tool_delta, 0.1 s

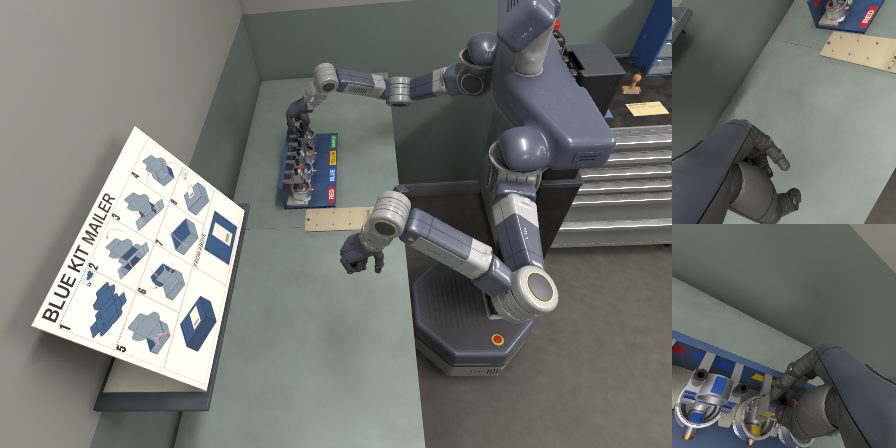R -206 918 1187, 1 100 0, -96 1 27, 2, tips 9 39 123, 24 54 125, 6 58 126, -10 43 56, -22 42 51. L 3 833 556, 24 96 -11, 87 -26 -42, 12, tips 15 -27 124, 15 -65 125, 7 -43 74, -10 -40 66, -22 -39 60. Base. Camera 1074, -7 77 64, 100 9 0

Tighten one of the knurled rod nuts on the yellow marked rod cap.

R500500500500500556498t511515495i498494498m500490495r500500500l500500500 L500500500500500500499t500500500i499500500m500500500r500500500l500500500 B500500500
